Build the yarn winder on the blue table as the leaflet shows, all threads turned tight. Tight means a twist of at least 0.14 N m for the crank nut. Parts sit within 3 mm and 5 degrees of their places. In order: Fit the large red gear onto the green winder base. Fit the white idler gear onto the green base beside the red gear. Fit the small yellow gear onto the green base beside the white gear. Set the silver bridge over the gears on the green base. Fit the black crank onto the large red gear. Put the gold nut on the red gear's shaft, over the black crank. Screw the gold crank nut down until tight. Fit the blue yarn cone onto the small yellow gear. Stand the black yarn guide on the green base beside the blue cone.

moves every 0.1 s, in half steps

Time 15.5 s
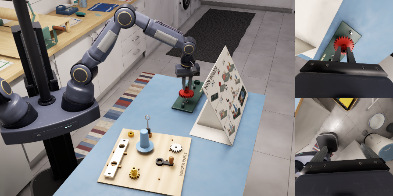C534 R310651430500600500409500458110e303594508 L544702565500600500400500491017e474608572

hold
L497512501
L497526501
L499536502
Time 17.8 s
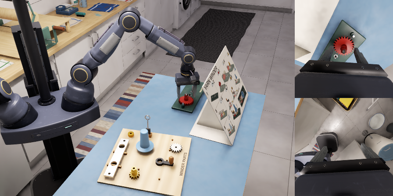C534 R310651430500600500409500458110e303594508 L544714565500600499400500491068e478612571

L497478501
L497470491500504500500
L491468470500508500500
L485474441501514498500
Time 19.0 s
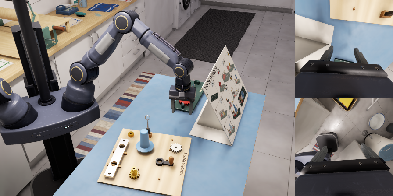C534 R310651430500600500409500458110e303594508 L533707520500600500403500525068e476610558

L476508394500524500500
L478510397500524500500
L476510394500524500500
L476516401500522500500
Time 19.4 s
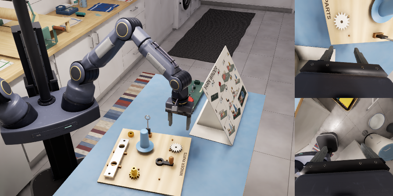C534 R310651430500600500409500458110e303594508 L528709498500600500409500542068e478615547

L475522404500522500500
L481528425498518499500
L488532450498512499500
L494526477
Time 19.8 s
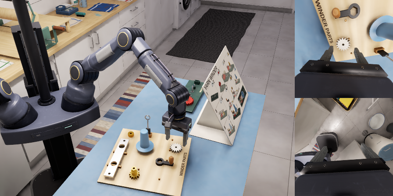C534 R310651430500600500409500458110e303594508 L524715482500600500415500553068e480621537

hold
hold
hold
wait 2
L501500503
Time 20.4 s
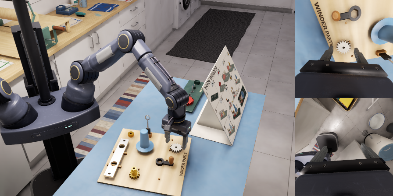C534 R310651430500600500409500458110e303594508 L524717481500600500415500553068e481622536

hold
hold
hold
L497506501
L497516501
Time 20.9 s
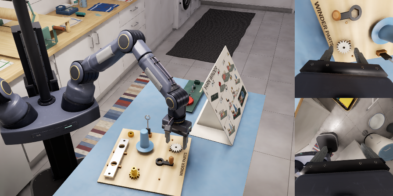C534 R310651430500600500409500458110e303594508 L524718481500600500415500553068e481623536

L499526502
L499526502
L499518502
hold
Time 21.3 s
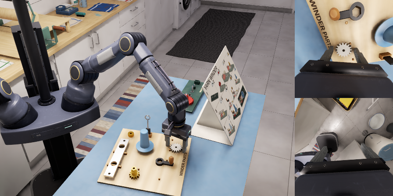C534 R310651430500600500409500458110e303594508 L524722481500600500415500553068e482625535

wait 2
L499498502500500500460
L499498502500500500460
L499498502500500500460
hold
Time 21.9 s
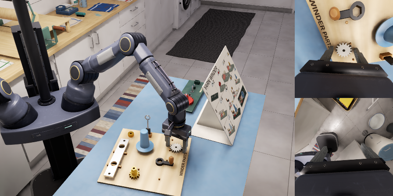C534 R310651430500600500409500458110e303594508 L524723481500600500415500553064e482625535

hold
L498498499500500500460
L497498501500500500490
L499498502500500500490
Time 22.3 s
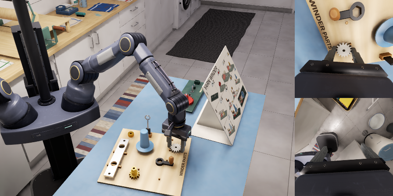C534 R310651430500600500409500458110e303594508 L524723481500600500415500553051e482625535

L499490502500500500490
L499476502
L496462511
L495454530
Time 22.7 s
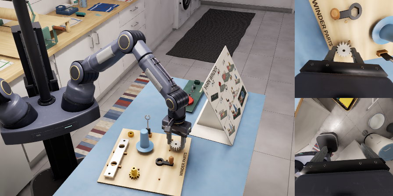C534 R310651430500600500409500458110e303594508 L524718483500600500415500553051e481623536

L493456556500498500500
L492462587500496500500
L494468607500496500500
L499472613500496500500
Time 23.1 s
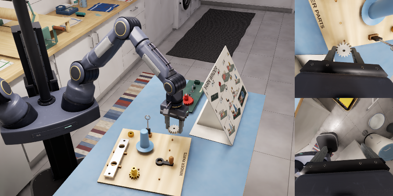C534 R310651430500600500409500458110e303594508 L523710501500600500414500551051e477613548

L503476612
L506476615500496500500
L512478615500496500500
L517480614500496500500
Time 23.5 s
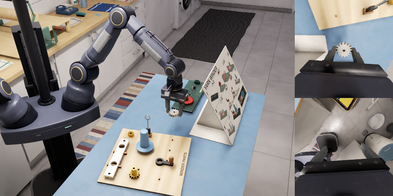C534 R310651430500600500409500458110e303594508 L526706524500600499413501549051e472606561

L522482612502496501500
L528482613502496501500
L533482609500496500500
L538484608500496500500
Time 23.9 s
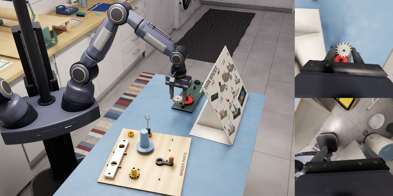C534 R310651430500600500409500458110e303594508 L532702546500600500411500546051e469604569

L543486610500496500500
L547492605500496500500
L552498602500496500500
L555504601500496500500
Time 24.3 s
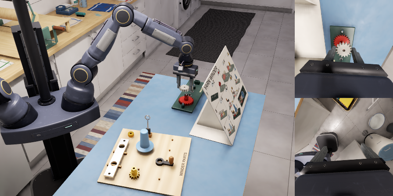C534 R310651430500600500409500458110e303594508 L541701565500600500410500544051e472607573

L550524587500496500500
L537552562
L522566536503498499500
L510560516
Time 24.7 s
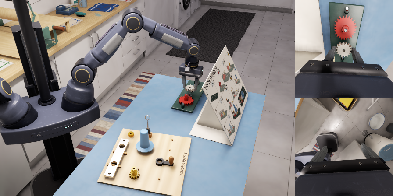C534 R310651430500600500409500458110e303594508 L550712579499600500409500542051e481615576

L501538503
L497516501
hold
hold
L498498499
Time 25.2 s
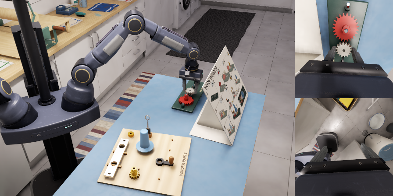C534 R310651430500600500409500458110e303594508 L550715579500600500409500542051e483617576

hold
hold
L496498499
hold
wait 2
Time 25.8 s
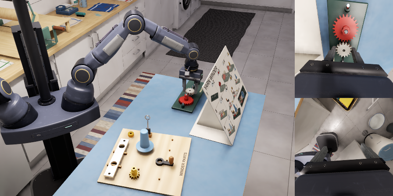C534 R310651430500600500409500458110e303594508 L550715578500600500409500542051e483617576

L499502502498500499500
L499506502498498499500
L499510502
L497510501
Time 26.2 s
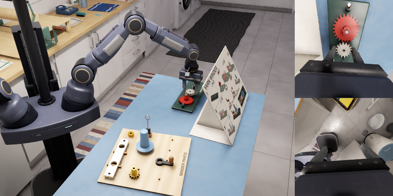C534 R310651430500600500409500458110e303594508 L550717578500600500409500541051e483618576

L497510501
L497512501
L499514502
L497514501
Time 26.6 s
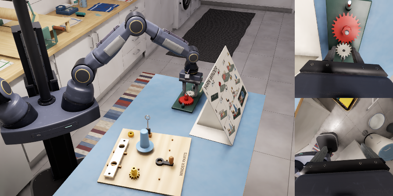C534 R310651430500600500409500458110e303594508 L550720578500600500409500541051e484619576

L497508501
L497502501
hold
hold
L497502501500500500513
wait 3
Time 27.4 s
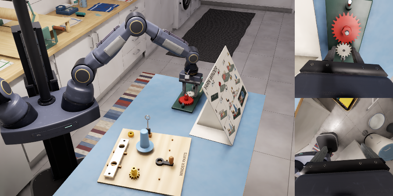C534 R310651430500600500409500458110e303594508 L550721578500600500409500541055e484619576

hold
hold
L497492501
L497480501
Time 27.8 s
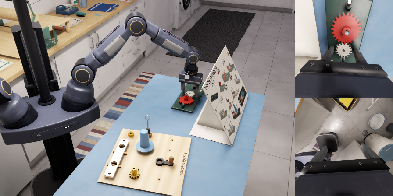C534 R310651430500600500409500458110e303594508 L550720578500600500409500541064e484619576

L495466496
L492452485
L480444464500496500500
L467442437500494500500
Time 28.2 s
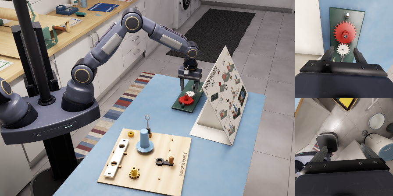C534 R310651430500600500409500458110e303594508 L548712575500600500409500540064e480614575

L456446419500494500500
L454454412500494500500
L451460407499492502500
L451466407499492502500
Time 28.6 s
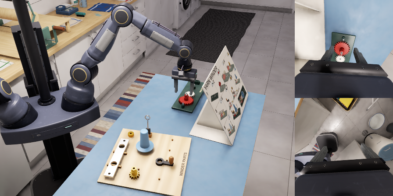C534 R310651430500600500409500458110e303594508 L539703557500600500407500536064e472606571

L449468407500492500500
L449470407498492499500
L451470407498492499500
L451472407499492502500
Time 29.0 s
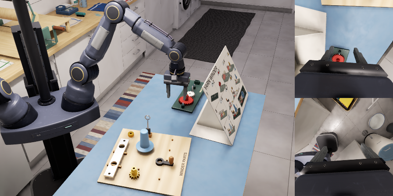C534 R310651430500600500409500458110e303594508 L529696538500600500405501530064e466602568

L451472403499492502500
L450474405500492500500
L450474405500492500500
L449476407500492500500
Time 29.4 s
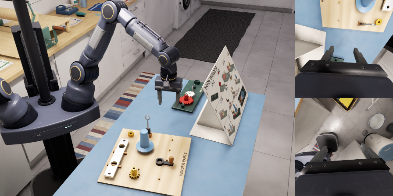C534 R310651430500600500409500458110e303594508 L518691518500600500403500525064e463600564

L452478405498492499500
L451478403498492499500
L450480405499492502500
L450484405499492502500
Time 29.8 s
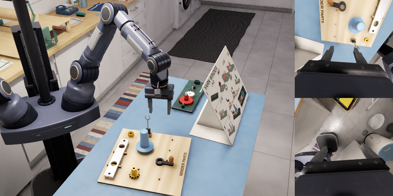C534 R310651430500600500409500458110e303594508 L508687498500600500402500519064e464601557

L449488402500494500500e511516451
L450490405500494500500
L451494403500492500500
L449500400498492499500
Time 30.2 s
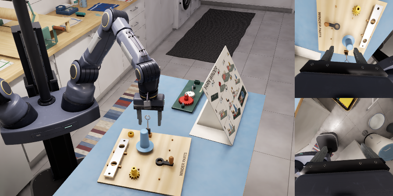C534 R310651430500600500409500458110e303594508 L496685475500600500401500513064e465604546

L449510402498492499500
L450520405498492499500
L454534412500492500500
L458550420500494500500
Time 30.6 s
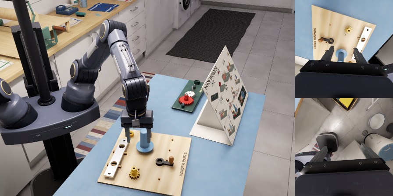C534 R310651430500600500409500458110e303594508 L486690456500600500400500507064e464610531

L464568432500494500500
L475580452498496499500
L486578472
L493562487
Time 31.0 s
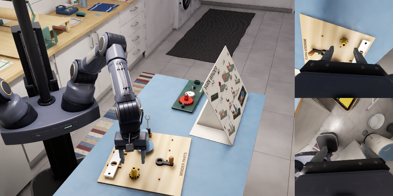C534 R310651430500600500409500458110e303594508 L481706447500600500400500505064e464619519

L499538497
hold
hold
hold
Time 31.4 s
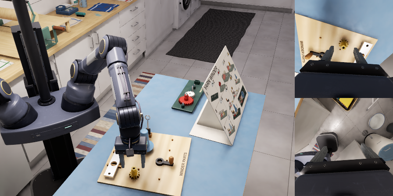C534 R310651430500600500409500458110e303594508 L481709446500600500400500505064e464620517

hold
hold
L501498504
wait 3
L501508503
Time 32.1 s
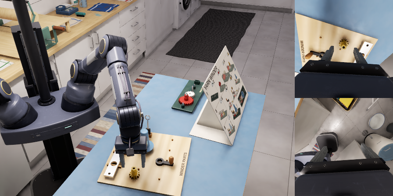C534 R310651430500600500409500458110e303594508 L481709447500600500400500505064e464620517

L501518503
L501528503
L499530502
L499520502
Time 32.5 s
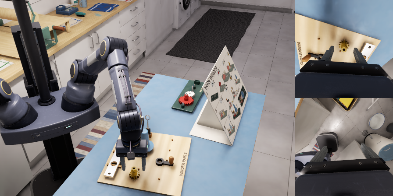C534 R310651430500600500409500458110e303594508 L481714447500600500400500505064e465622516

hold
hold
L499498502
L499498502500498500460
L499498502500498500460
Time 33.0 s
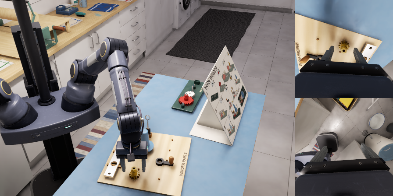C534 R310651430500600500409500458110e303594508 L481716447500600500400500505064e465623516

L499498502500500500460
hold
L499500502500500500460
L499500502500500500460
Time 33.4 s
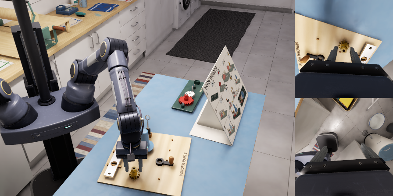C534 R310651430500600500409500458110e303594508 L481716447500600500400500505033e465623516

L501498503500500500467
hold
L499498502
hold
L499496502
